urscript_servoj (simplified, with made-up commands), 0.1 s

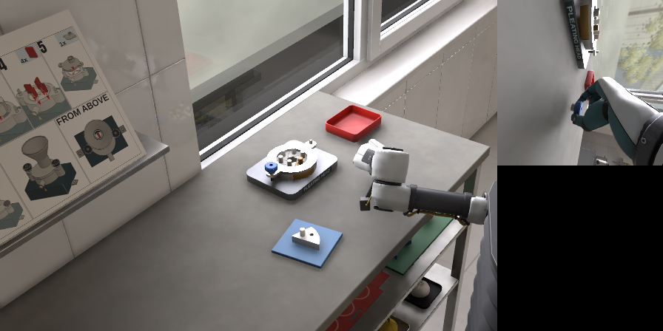R joints -1 3 95 -54 -77 21, 366 -405 31, -32 -64 -70, 86 -51 7, 13, tips 15 27 124, 15 66 126, 7 45 62, -10 42 56, -22 42 51. Torso joints 448. Base. Camera 272 897 972, 26 -78 -57, -96 -26 -8
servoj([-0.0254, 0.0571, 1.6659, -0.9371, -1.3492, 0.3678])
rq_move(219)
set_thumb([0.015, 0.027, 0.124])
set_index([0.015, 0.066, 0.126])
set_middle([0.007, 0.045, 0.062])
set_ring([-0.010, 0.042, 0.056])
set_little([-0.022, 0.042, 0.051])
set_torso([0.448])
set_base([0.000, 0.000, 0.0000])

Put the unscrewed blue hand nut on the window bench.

servoj([-0.0204, 0.0543, 1.6413, -0.9446, -1.3232, 0.2708])
rq_move(255)
set_thumb([0.016, 0.045, 0.119])
set_index([0.017, 0.049, 0.120])
set_ring([-0.010, 0.043, 0.056])
set_little([-0.021, 0.041, 0.051])
set_base([0.000, 0.000, 0.0002])
